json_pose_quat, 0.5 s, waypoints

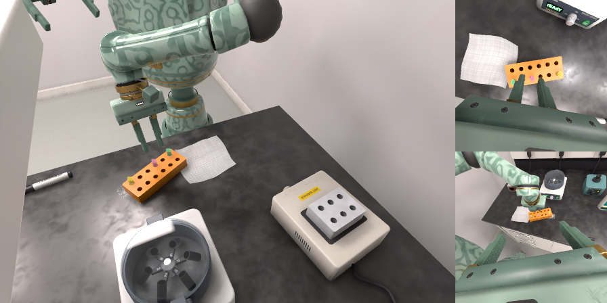R 377 -28 334, 25 75 -62, 95 -30 2, 110. L 482 201 99, 19 25 -95, 78 -63 0, 26. Camera 870 557 540, -67 -28 -69, -36 93 -2
{"right": {"position": [0.377, -0.028, 0.334], "rotation": [0.251, -0.721, -0.537, -0.359], "gripper": 0.110}, "left": {"position": [0.482, 0.201, 0.099], "rotation": [0.071, -0.891, -0.426, -0.142], "gripper": 0.026}}

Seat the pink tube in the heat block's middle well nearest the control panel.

{"left": {"position": [0.487, 0.194, 0.049]}}
